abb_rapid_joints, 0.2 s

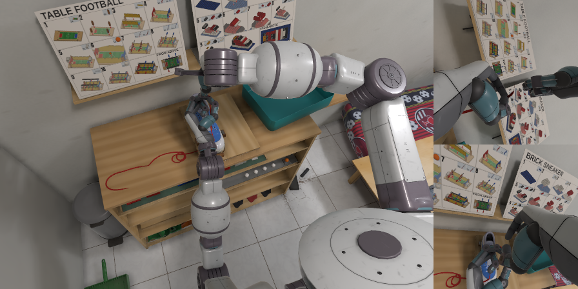R joints 144 20 -84 95 66 -99 99, 795 70 1173, 16 12 -98, 90 -43 9, 5, tips 24 40 133, 27 76 135, 8 54 93. L joints 56 4 -14 120 -3 -30 117, 800 49 1117, 55 -72 43, -79 -61 0, 0, tips 25 -51 133, 28 -66 135, 9 -56 79. Torso joints 316. Base. Camera 176 271 1826, 51 -20 -84, -37 -93 0
T_ROB_R: MoveAbsJ [144.3,19.9,-83.7,95.1,66.1,-99.4,98.8], vmax, fine, tool0;
T_ROB_R: g_MoveTo 4.5;
T_ROB_R: Set_thumb [24.2,40.2,133.1];
T_ROB_R: Set_index [26.8,75.8,135.4];
T_ROB_R: Set_middle [8.4,54.5,92.7];
T_ROB_L: MoveAbsJ [55.8,3.8,-13.5,120.3,-3.4,-30.1,117.2], vmax, fine, tool0;
T_ROB_L: g_MoveTo 0.0;
T_ROB_L: Set_thumb [24.8,-50.6,132.9];
T_ROB_L: Set_index [27.7,-66.2,134.9];
T_ROB_L: Set_middle [8.8,-55.5,78.8];
Set_torso [315.5];
Set_base [0.0,0.0,0.0];

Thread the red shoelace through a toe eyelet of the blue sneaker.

T_ROB_R: Set_thumb [24.1,40.1,133.0];
T_ROB_R: Set_index [26.2,76.0,135.3];
T_ROB_R: Set_middle [8.3,54.8,92.7];
T_ROB_L: Set_thumb [25.0,-58.1,128.9];
T_ROB_L: Set_index [28.9,-58.5,130.7];
T_ROB_L: Set_middle [8.8,-55.4,78.9];
Set_base [-0.1,0.0,0.0];
